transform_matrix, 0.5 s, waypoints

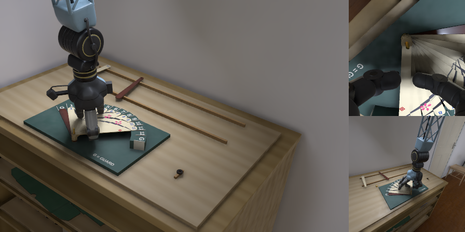R 562 -73 831, 10 0 -100, 61 79 6, 16, tips 0 -21 158, 30 94 176, 0 18 160, -30 101 173. Camera -65 -796 1472, 69 49 -52, 61 -79 7
matrix: -0.783 0.615 0.097 0.562 0.618 0.786 0.005 -0.073 -0.073 0.064 -0.995 0.831; gripper: 0.016; thumb: 0.000 -0.021 0.158; index: 0.030 0.094 0.176; middle: 0.000 0.018 0.160; ring: -0.030 0.101 0.173

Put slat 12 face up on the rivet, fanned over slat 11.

matrix: -0.852 0.517 0.081 0.592 0.520 0.854 0.014 -0.035 -0.062 0.054 -0.997 0.858; thumb: 0.000 -0.020 0.158; index: 0.030 0.121 0.160; middle: 0.000 0.018 0.159; ring: -0.030 0.120 0.161
